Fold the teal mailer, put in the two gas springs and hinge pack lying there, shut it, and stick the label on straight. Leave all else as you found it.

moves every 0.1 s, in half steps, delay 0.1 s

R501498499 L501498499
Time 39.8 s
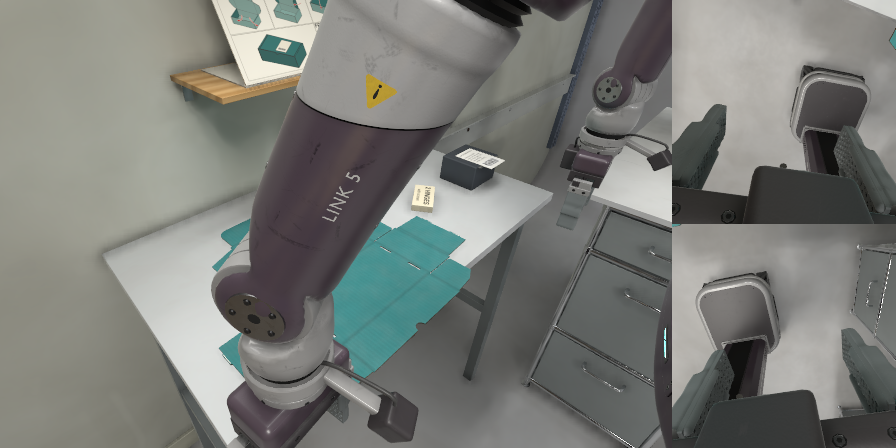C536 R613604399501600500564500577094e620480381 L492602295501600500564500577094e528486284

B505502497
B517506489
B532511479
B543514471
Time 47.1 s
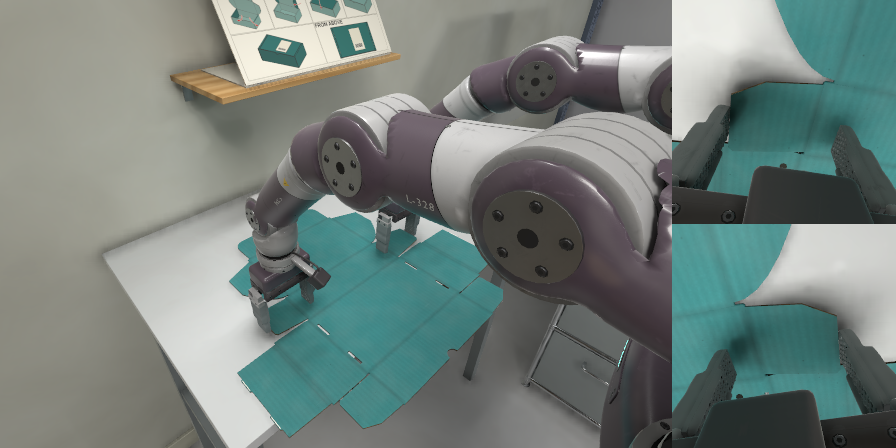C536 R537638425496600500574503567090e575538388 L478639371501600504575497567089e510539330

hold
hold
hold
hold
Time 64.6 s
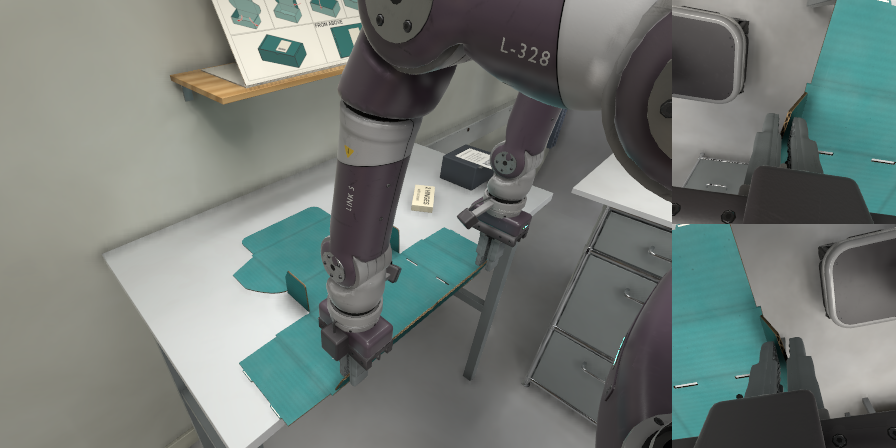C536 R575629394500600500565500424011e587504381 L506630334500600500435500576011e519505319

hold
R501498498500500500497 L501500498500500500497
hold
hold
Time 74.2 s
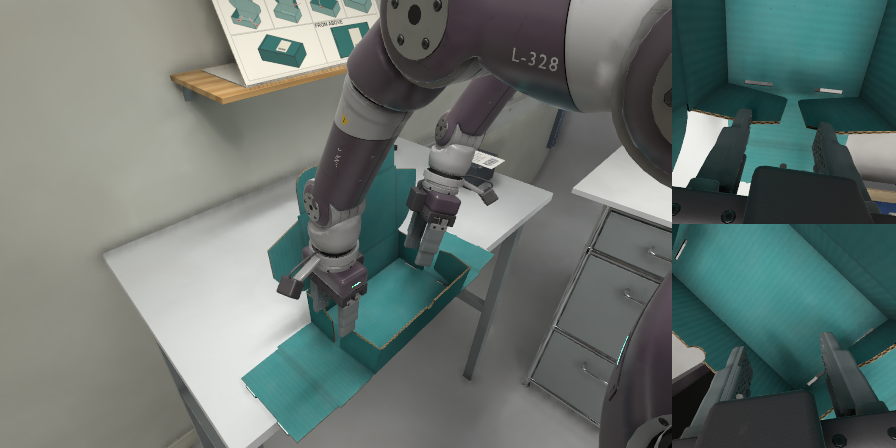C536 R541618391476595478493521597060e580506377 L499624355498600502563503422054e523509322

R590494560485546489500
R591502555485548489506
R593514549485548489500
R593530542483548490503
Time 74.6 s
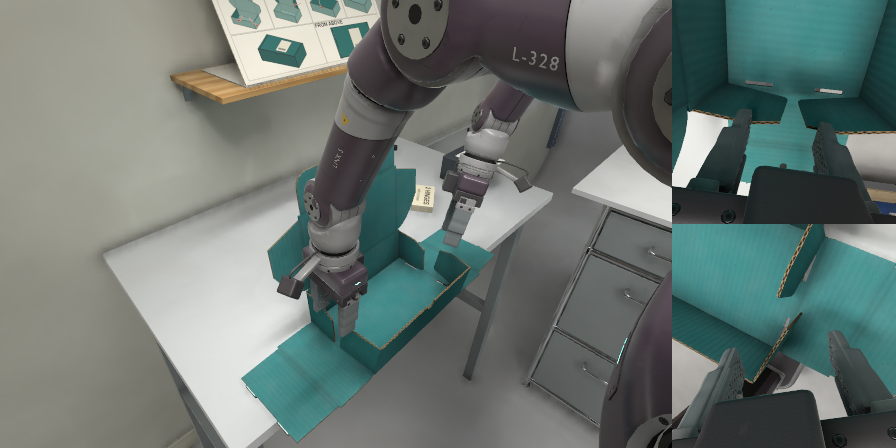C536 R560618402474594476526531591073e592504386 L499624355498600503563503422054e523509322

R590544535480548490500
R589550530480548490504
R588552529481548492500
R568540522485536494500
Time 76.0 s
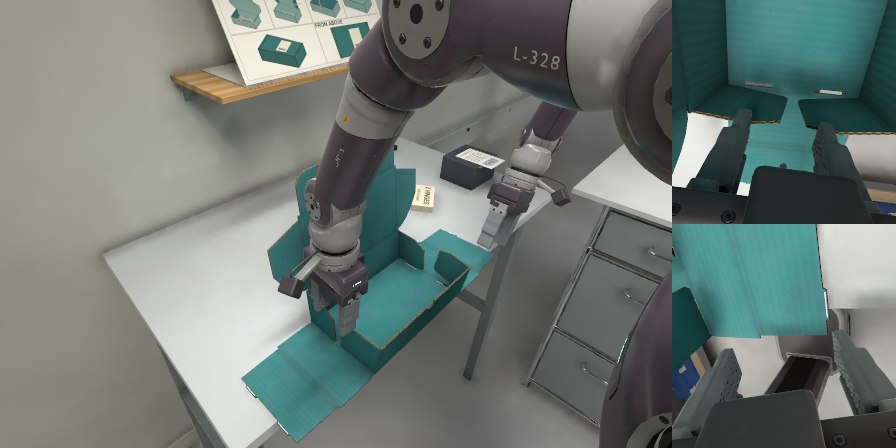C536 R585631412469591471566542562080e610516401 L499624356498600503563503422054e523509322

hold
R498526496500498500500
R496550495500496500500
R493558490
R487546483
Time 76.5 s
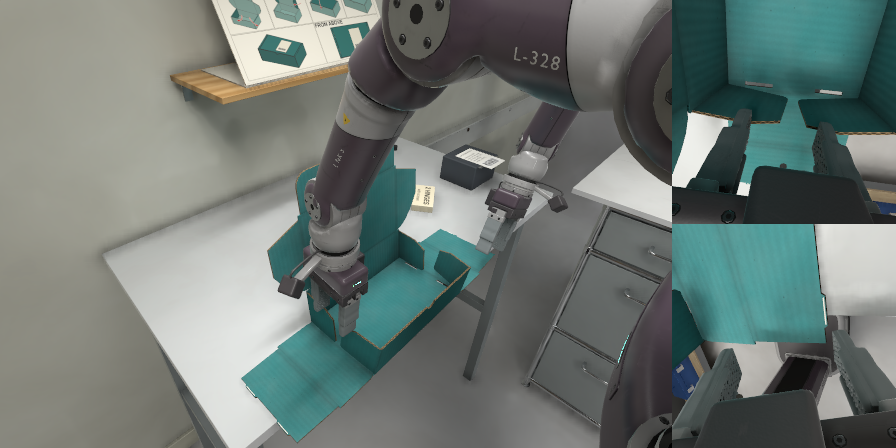C536 R584636411470590470565543563080e609521402 L499624356498600503563503422054e523509322

R484518481
R483488483503500500500
R484460484505500496500
R486442482505500494493
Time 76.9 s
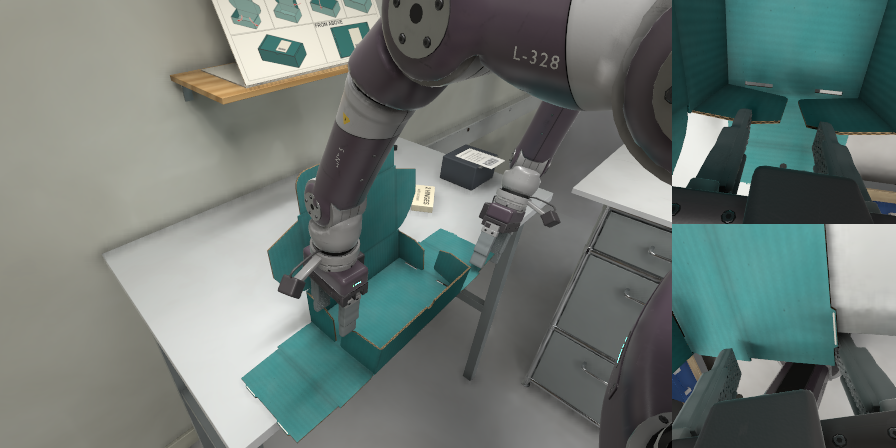C536 R581641409470591471565542563081e607524402 L499624356498600502563503422054e523509322

R482432480507500490500 L503516492
R479430478511498488492
R474432474513498485500
R471438469513500485491
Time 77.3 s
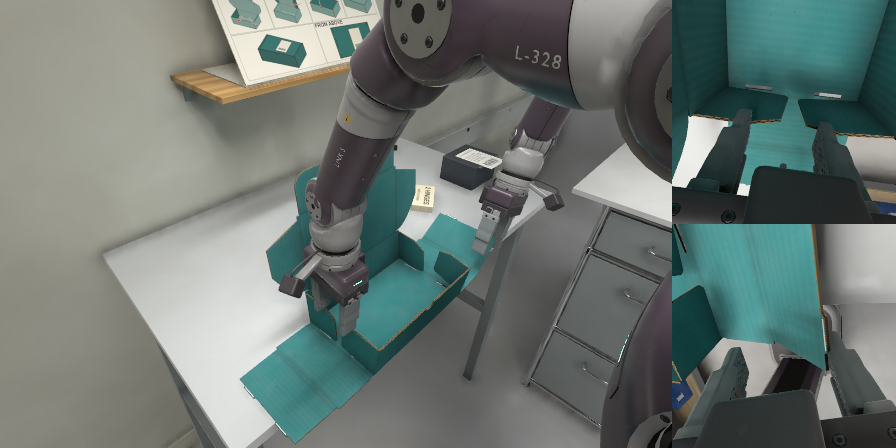C536 R579628406476594477568533566067e603510395 L499624356498600502563503422054e523509322

R466444465514500483500
R461450462514500483492
R457460457514498483500
R461468462514498483480
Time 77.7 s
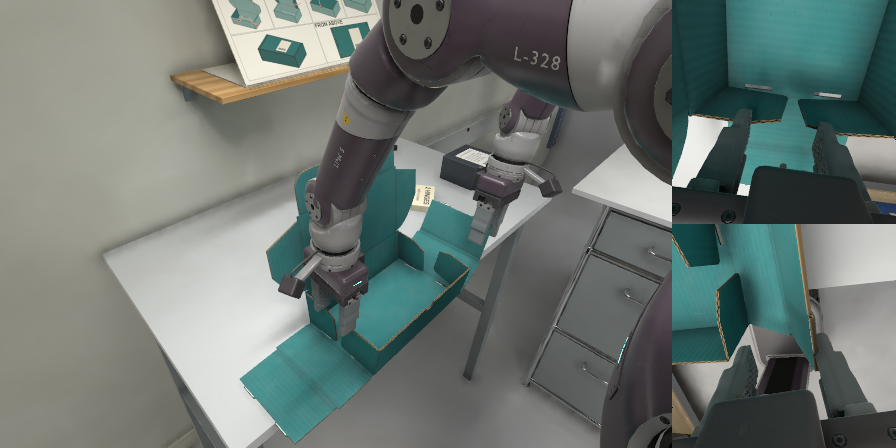C536 R572617400487598488571517568050e595497383 L499624356498600503563503422054e523509322

R494476505508498479500
R528486554504500478491
R539500587517500497500
R531512591533500519492
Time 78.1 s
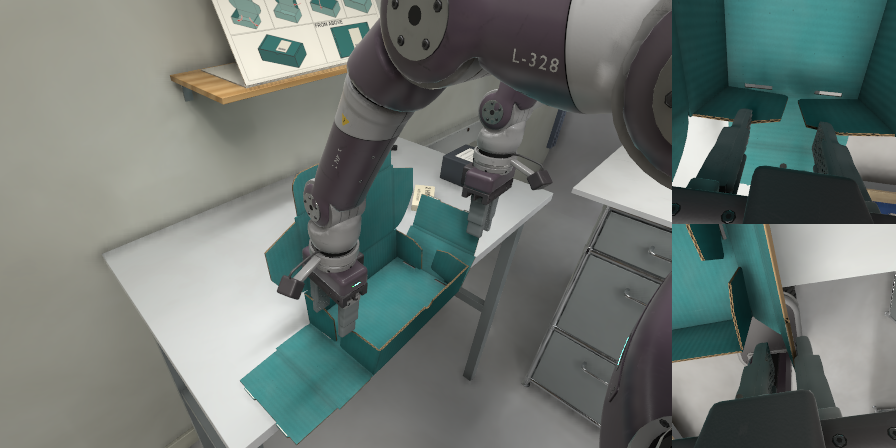C536 R571611401502600495572502570022e591493378 L499624355498600503563503422054e523509322

R520512571535500523500
R514508549530500517500
R508504540526500511500
R506502536523500512500
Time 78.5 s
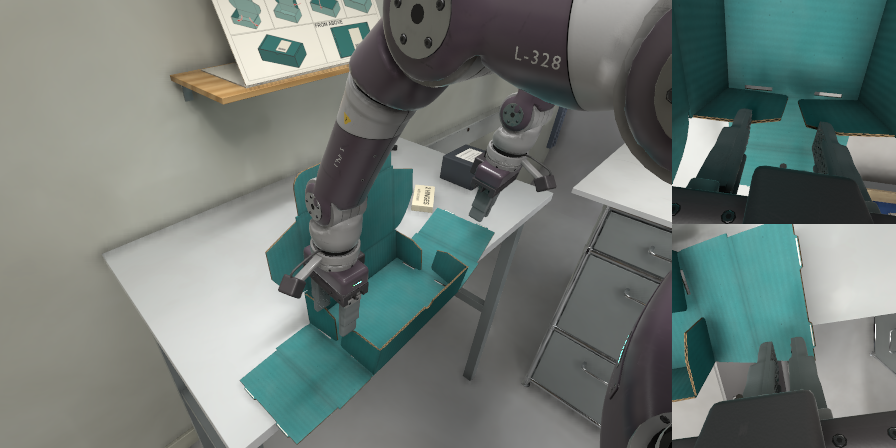C536 R575614416489598516572497570014e596494383 L499624356498600503563503422054e523509322

R508502537522500511494
R510504534520502510500
R509504531521502508500
R509504529520500507500
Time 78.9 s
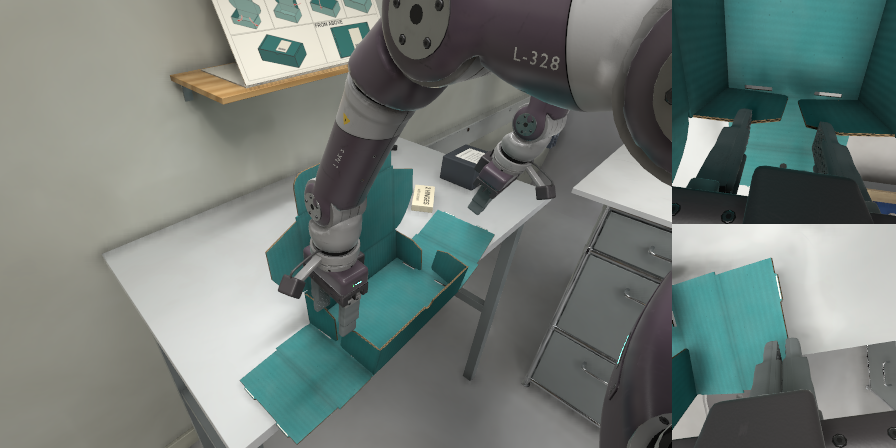C536 R576615424481593532573492568005e599497385 L499624356498600503563503422054e523509322

R508502530520500507500
R506504529519500508500
R506504529519502508500
R502516524511500508500
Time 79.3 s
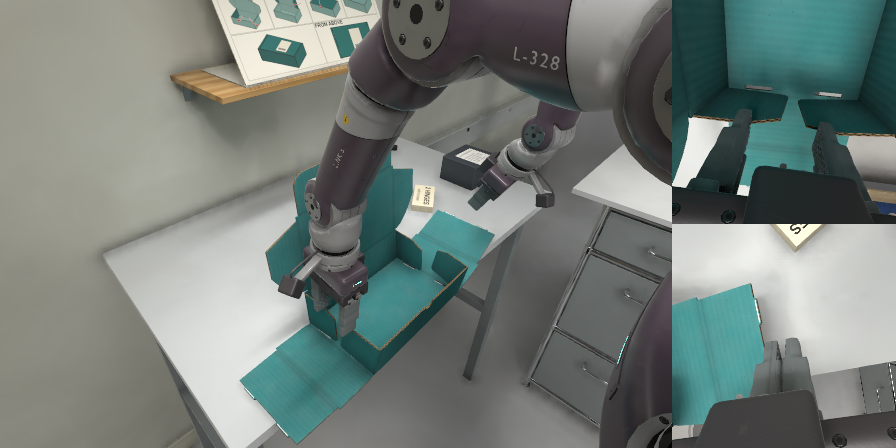C536 R578616430476587543573487567005e600499388 L499624356498600503563503422054e523509322

R494532518501498508500
R488542513495496511500
R486552517491496513500
R483564520489494515500
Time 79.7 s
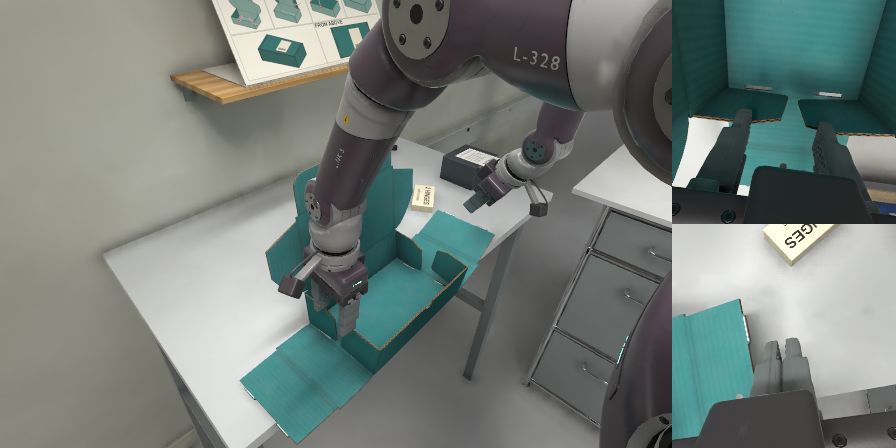C536 R577622434470584545573490567005e601507393 L499624356498600503563503422054e523509322

R485556514491496513500
R492528504
Re518520471
Re518510468
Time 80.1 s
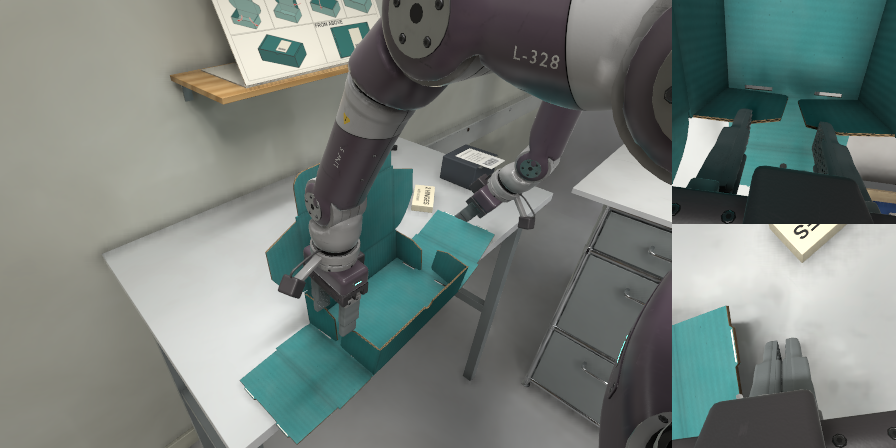C536 R574633438462584539572500569005e603517399 L499624356498600503563503422054e523509322

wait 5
Re518510468
R501500498
hold
hold
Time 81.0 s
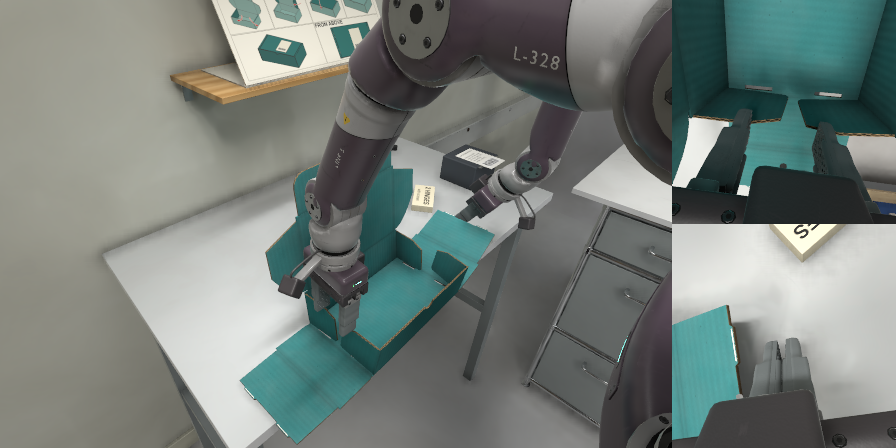C536 R575633437462584539572500569005e603517399 L499624356498600503563503422054e523509322

hold
R488470489500498500528
R478442476500498500540
R467424467500500500534
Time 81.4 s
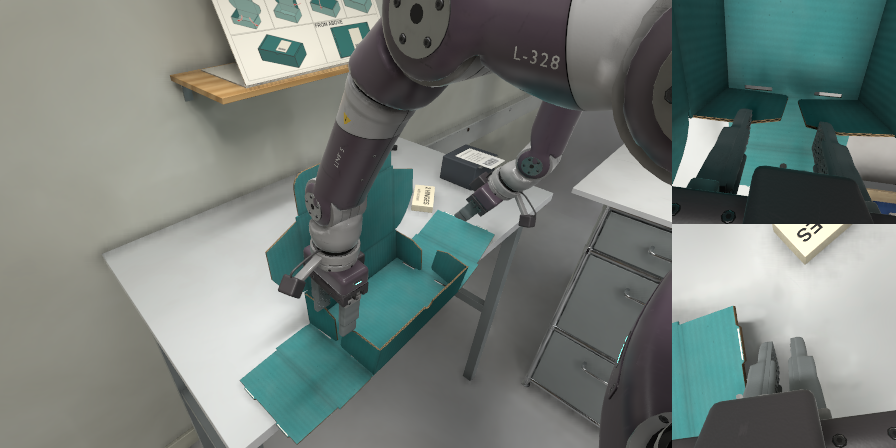C536 R573629436462584539571500570028e602516398 L499624356498600502563503422054e523509322

R460426456498500499520
R452432451
R444440445500498500508
R440454440
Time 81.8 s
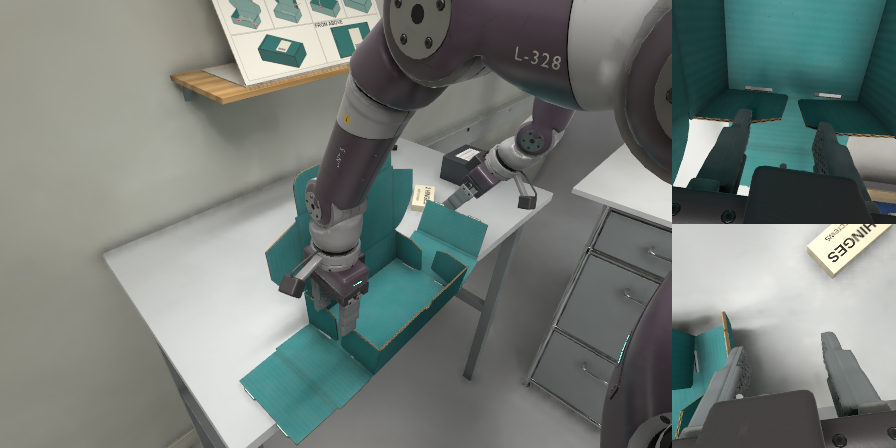C536 R566614428462584539572500570070e599501388 L499624356498600503563503422054e523509322

R438466438
R440478440
R444486445
R449504448
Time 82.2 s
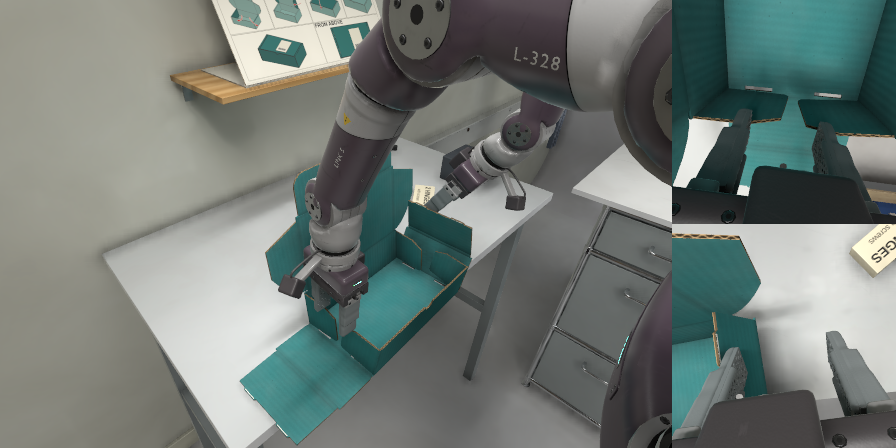C536 R553607416462584539572500570070e591494377 L499624356498600503563503422054e523509322

R451522452499500502504
R457542457
R466554465
R477564474
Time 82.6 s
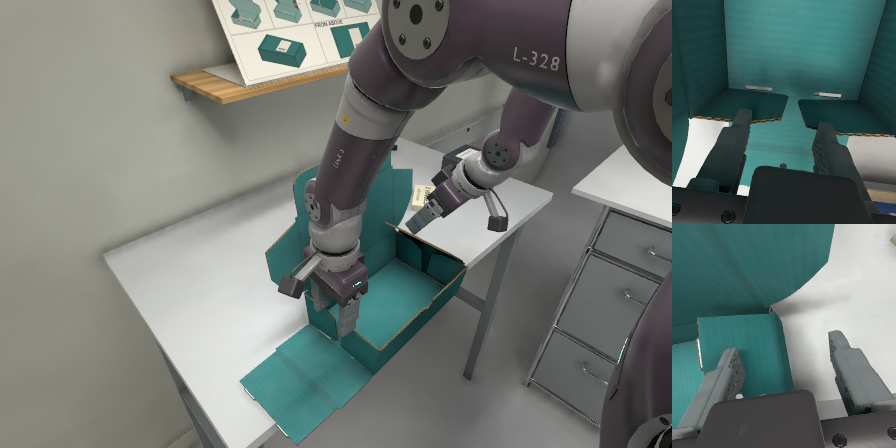C536 R544613407461583539572501570074e583498372 L499624356498600503563503422054e523509322

R484570481500498497485
R493570490
R498564496500498500475
R504552501
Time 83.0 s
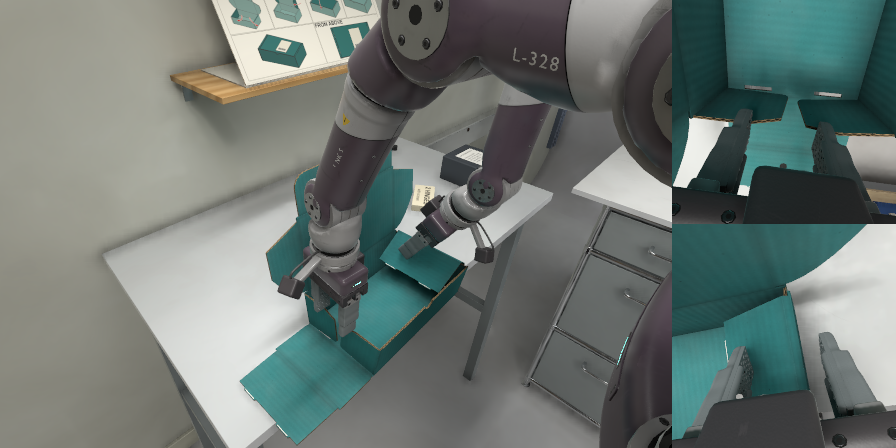C536 R541627404462584539571500570046e575510372 L499624355498600503563503422053e523509322

R506536505500500500486
R508528506
R508528506500500497490
R509514511501500498485
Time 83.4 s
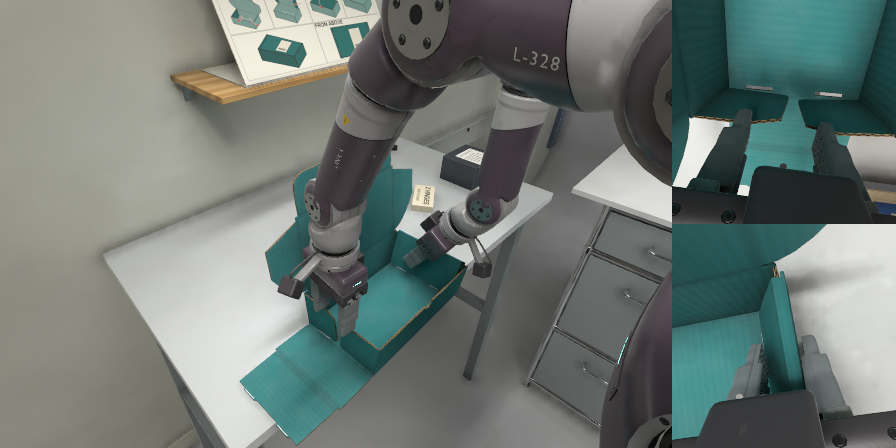C536 R542634405461584539571501570023e574518374 L499624356498600503563504422053e523509322

R512504511
R510502510500502500491
R507502507500502500490
hold
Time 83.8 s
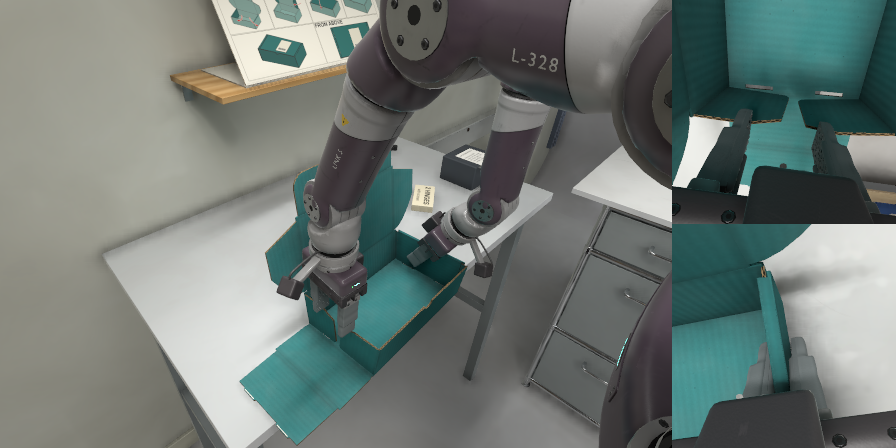C536 R543635406461584539571500570013e574519376 L499624355498600503563504422053e523509322

hold
R505500506
R505498506
hold
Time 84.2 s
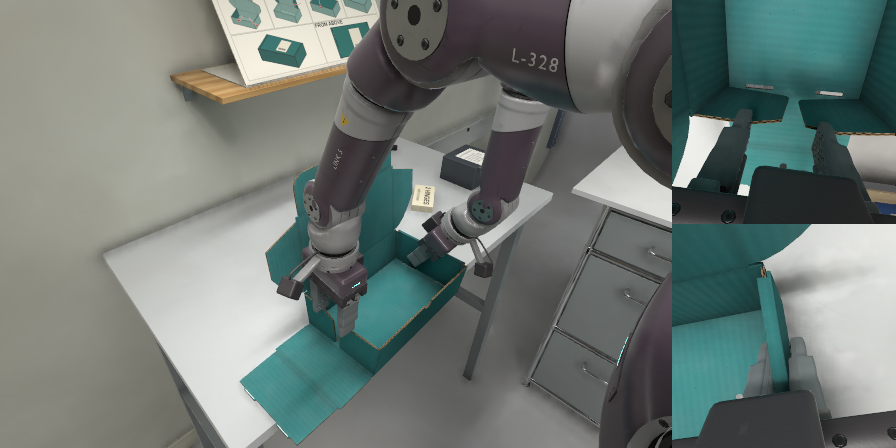C536 R543635406461584539571500571013e574519376 L499624355498600503563504422053e523509322

R505496506
hold
hold
hold
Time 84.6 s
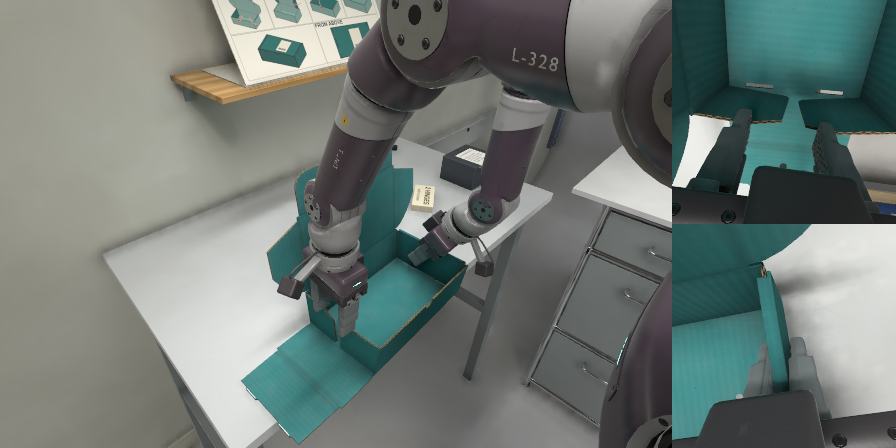C536 R543635407461584539571500571013e575519376 L499624355498600503563504422054e523509322

R503506502500502500507
R502514501
R502522501
R502528501
R502534501
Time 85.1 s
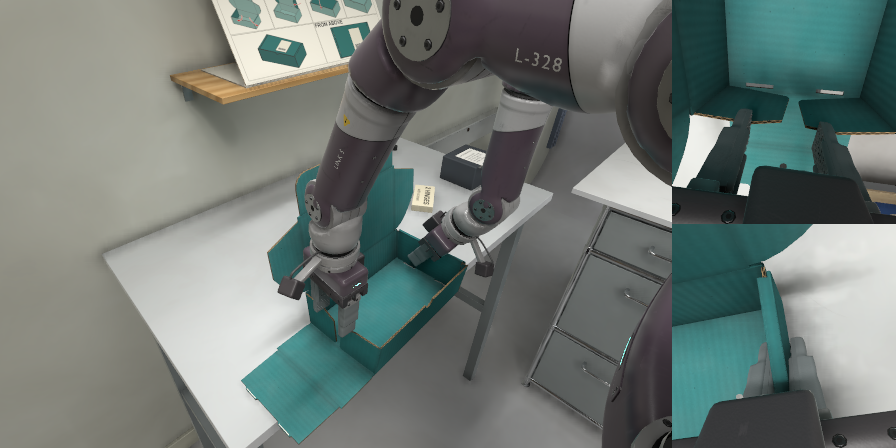C536 R543635407461584539571500571014e575519377 L499624355497600503563504422053e523509323

R502528501498502499507
R502528501500502500500
R500526503
hold
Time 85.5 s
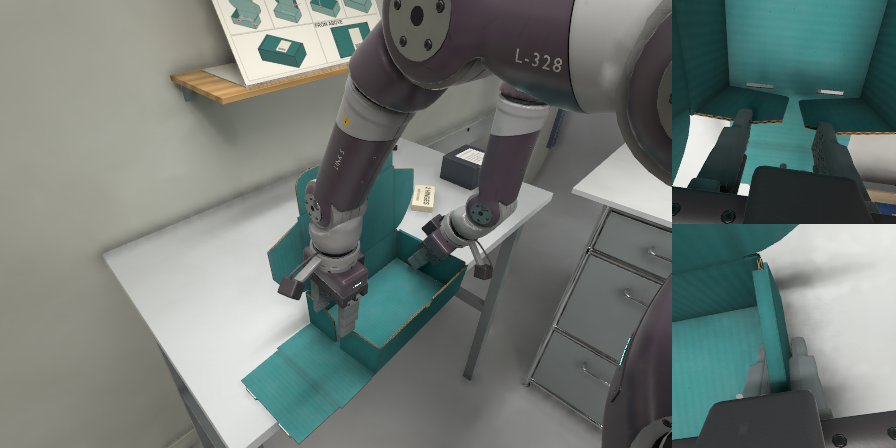C536 R543637406462585538571500571014e574521377 L499624355497600503563504422053e523509322

hold
hold
hold
hold
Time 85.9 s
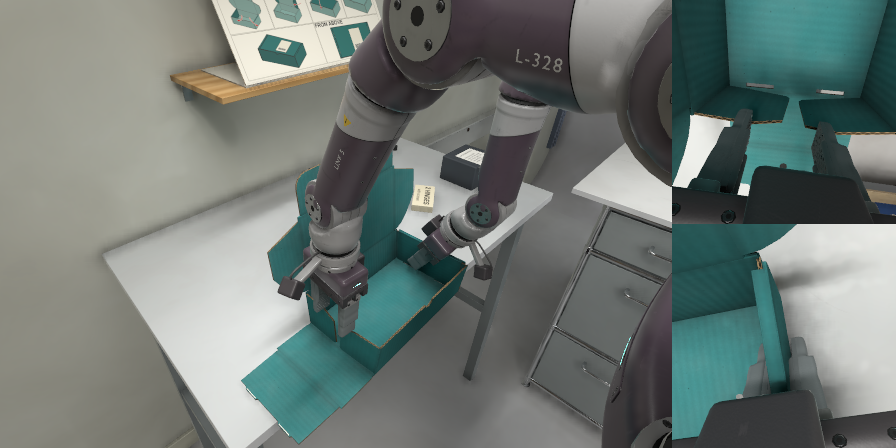C536 R543638406463585538571500570014e574521377 L499624355497600503563504422053e523509322

hold
hold
R499526504
R499530504
hold
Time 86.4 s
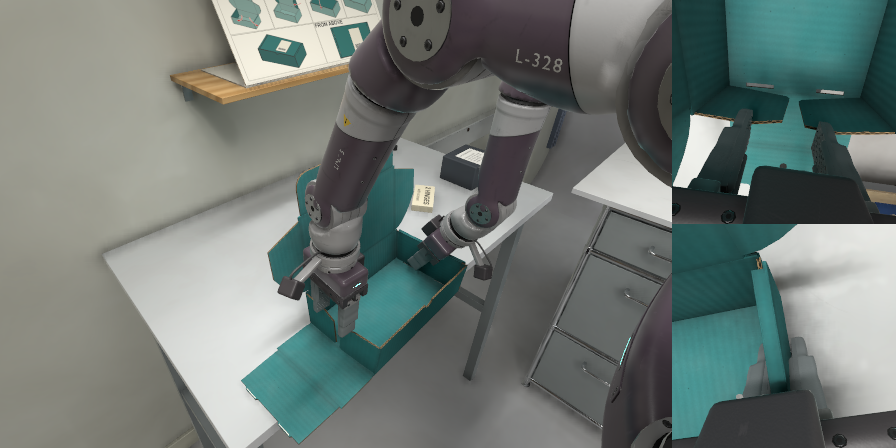C536 R543638406463585537571500570014e574521377 L499624355497600503563504422053e523509322

R499530504
hold
hold
hold
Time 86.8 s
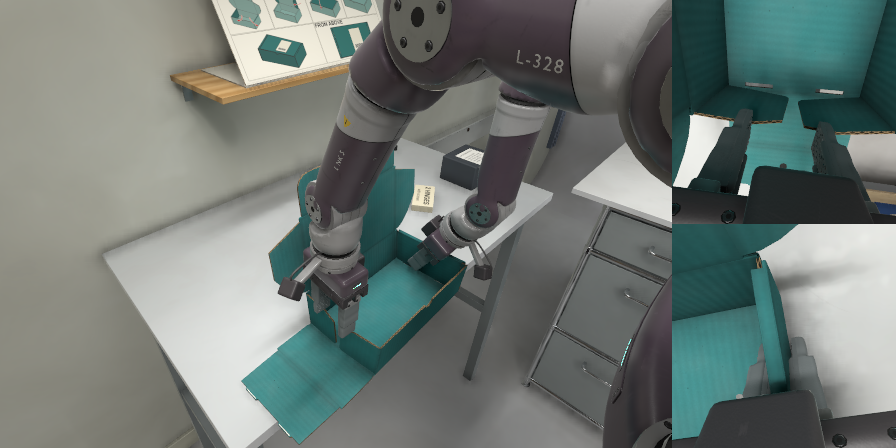C536 R543638406463585537571500570014e574521377 L499624355497600503563504422053e523509322

hold
hold
hold
hold
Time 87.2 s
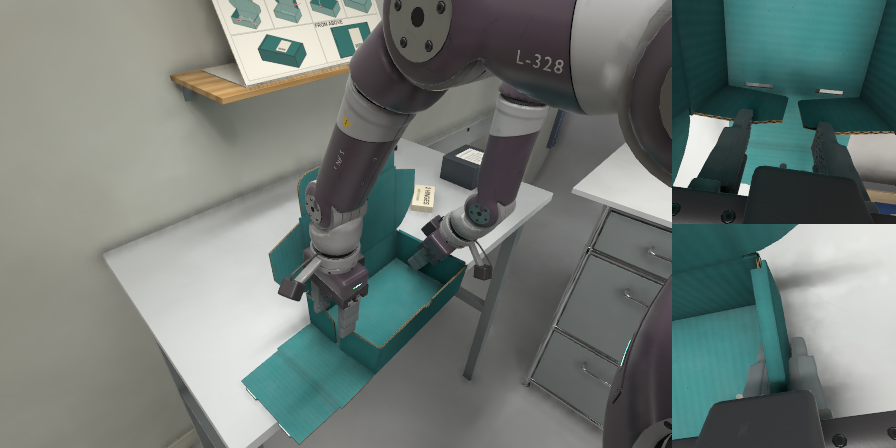C536 R543638406463585537571500570014e574521377 L499624355497600503563504422053e523509322

hold
R498514503504502505504 L504488491496484495500
R496502502 L504466484495468494500
R498498503 L497460473499456492500
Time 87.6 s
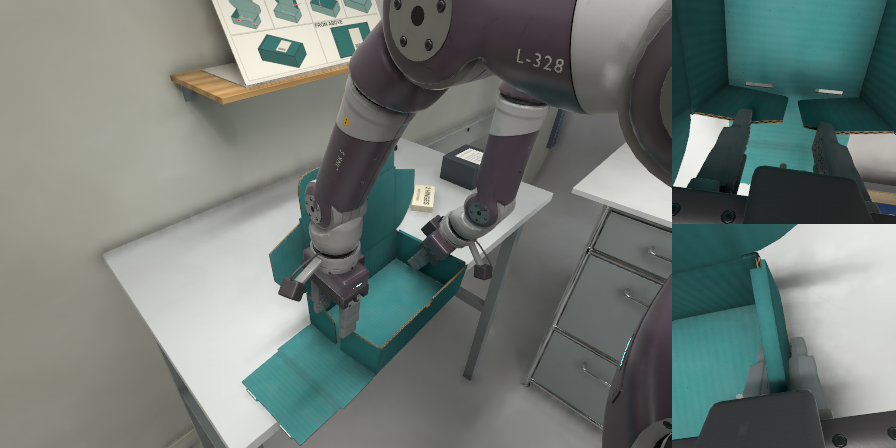C536 R543638406463586536570500571014e574521377 L499624354498600502566503425055e523508322

L489468460501448488505
R500500500505500504500 L482484446503444485500
L478494442504442484505
L476500441506440485500
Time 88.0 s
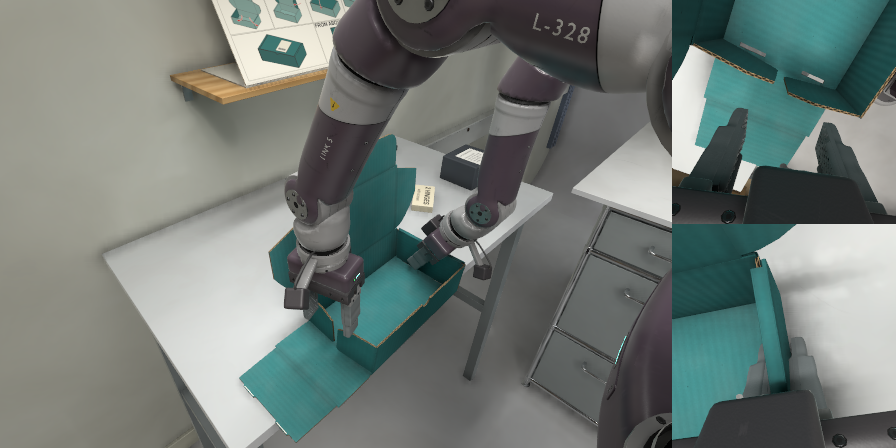C536 R543637406462585538571500570013e574521377 L497617347505600503588497453060e520502315

L478502442506440485505
L479508443504440484500
L483516448502440480503
L487524453501442478500
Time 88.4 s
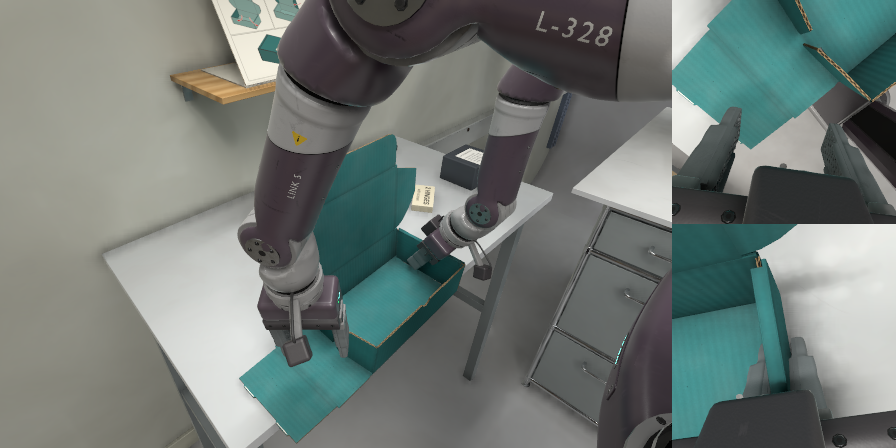C536 R543638406462585538571500570013e574521377 L493618335514598512599487495070e513501306

L492532457499442477504
L495538462500444476500
L497542463500444473503
L496542465499444474500
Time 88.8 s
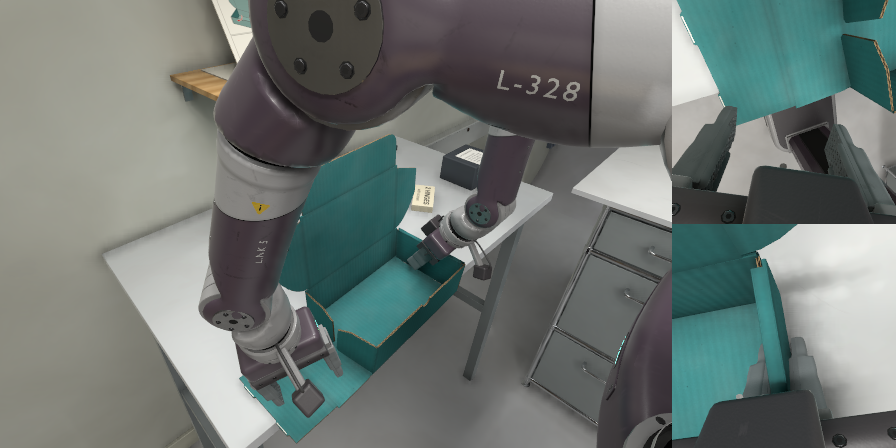C536 R543638406463585538571500570013e574521377 L490624326524595520589470535077e505507299

L499540467499446477500
L500524480501466486500
hold
hold
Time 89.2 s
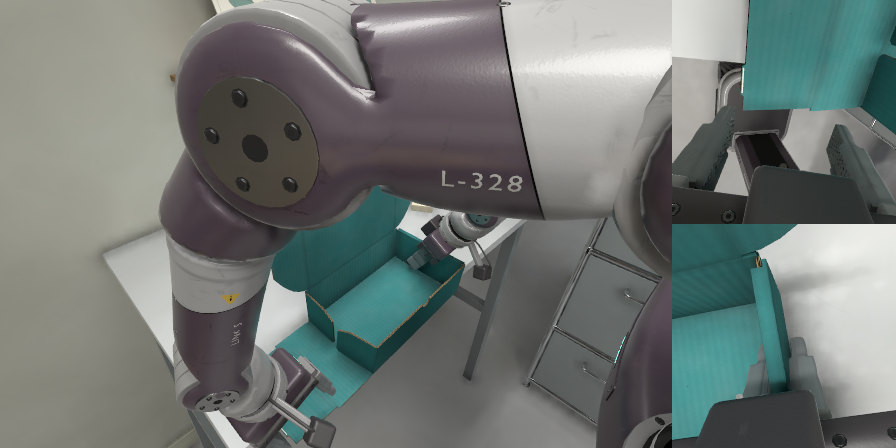C536 R543638406463585538571500570013e574521377 L490632320530591530565458563080e498516293

hold
hold
L503500500500500500500
hold
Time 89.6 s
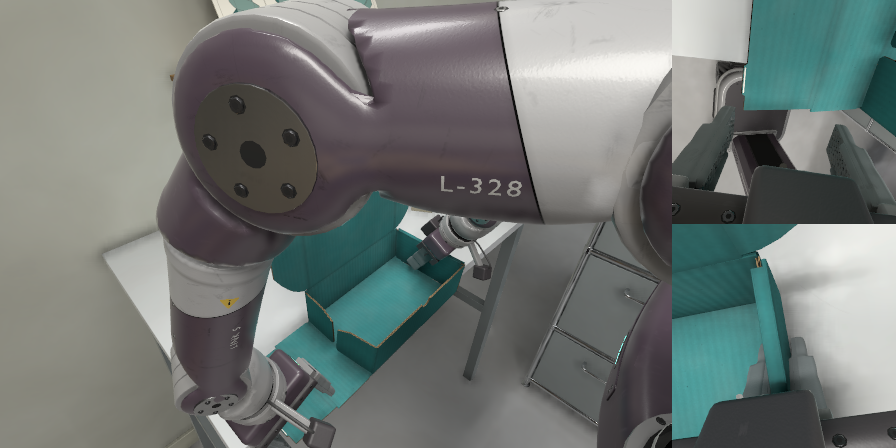C536 R543638406463585538571500570013e574521377 L489632320530591530565458563080e498516293

hold
L502498501
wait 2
L501524508
L501550516
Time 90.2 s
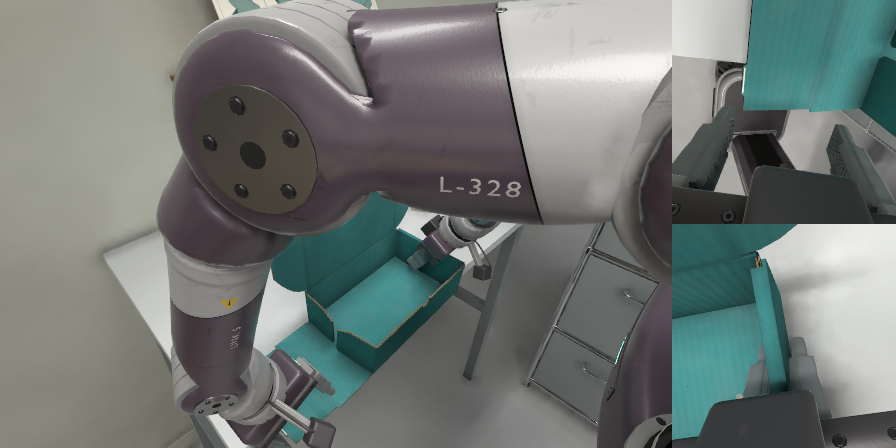C536 R543638406462585538571500570013e574521377 L489632320530591530565458563080e498516293

L507558517
L514546518
L518518516
L519488514
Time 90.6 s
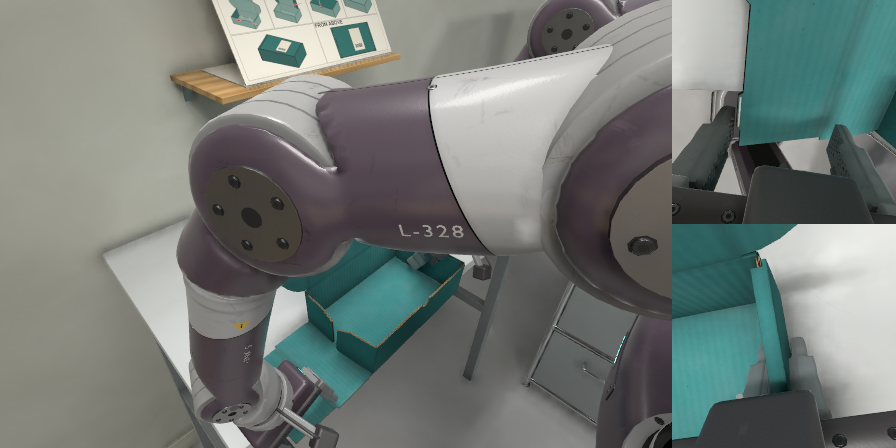C536 R543638406463585538571500570013e574521377 L491643324531590530565457563080e497526297

L515460513498500503500
L518444516494502505492
L523434519491502509500
L526430521489502512492
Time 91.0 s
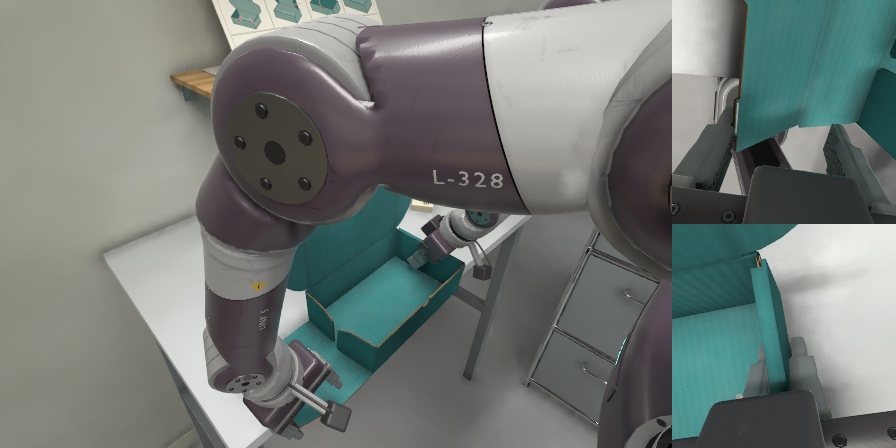C536 R543637407463585538571500570013e574521377 L493634326527593527567462564074e500518299

L528432523486500512500
L530438527485500514491
L535444530484500516500
L539452535484502516492
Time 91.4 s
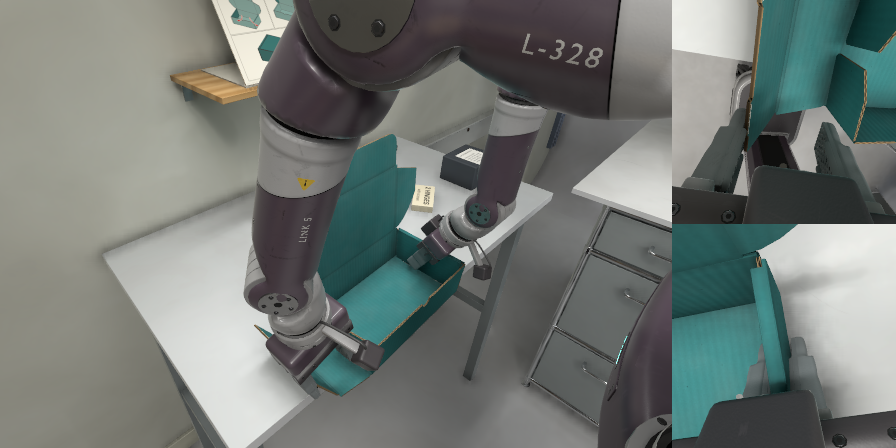C536 R543638407463585538571500570013e574521377 L498621331517597517570476568058e510503304

L544460539484502516500
L539468535484500516480
L497476500479500509500
L450486464478502504491
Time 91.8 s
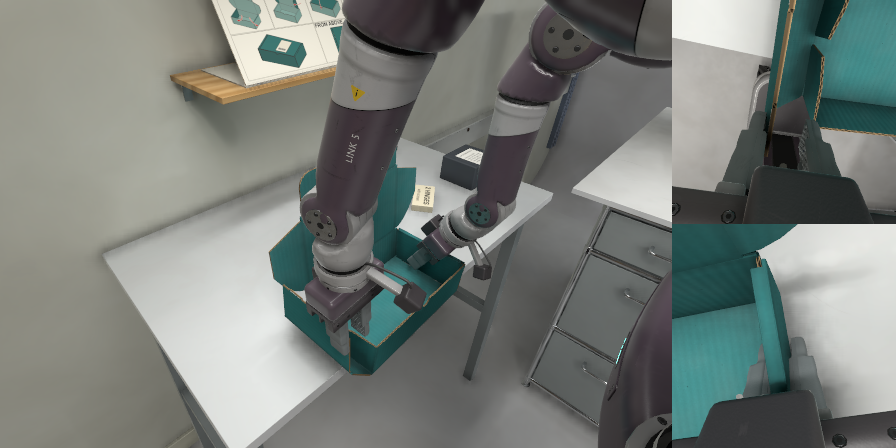C536 R543637407463585538571500570013e574521377 L506613338505600505572493569030e522494312

L417500458498500516500
L409512472524500532492
L409516479535500545500
R500502500 L407514482537500551494
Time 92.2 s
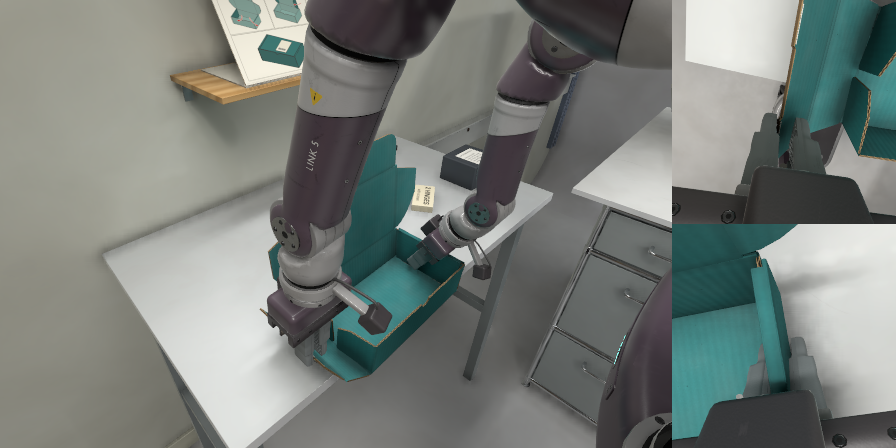C536 R543638407463585538571500570013e574521377 L489614331491599509572500569014e517494308

L407514482535498554500
L409516479529498553500
L433536491521500532500
L458560507516502509500
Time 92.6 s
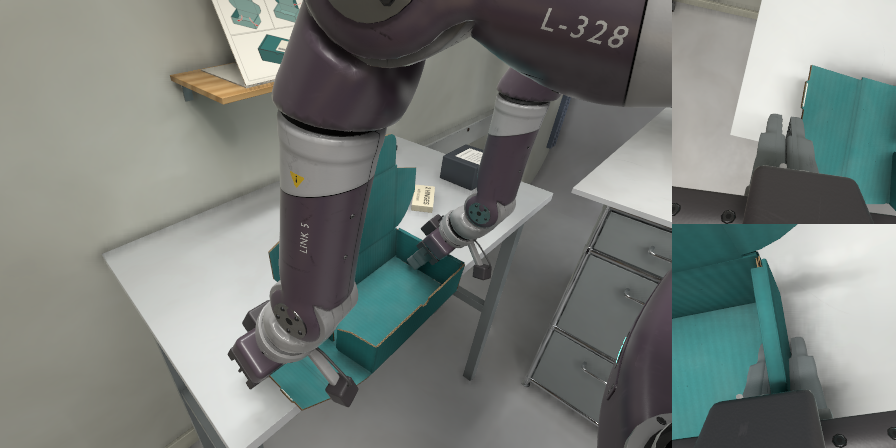C536 R543637407463585538571500570013e574521377 L471619328458586530570509571005e511500302

L471574516513504495500
L477570515511504491500
L485544507
L496516499504502498500
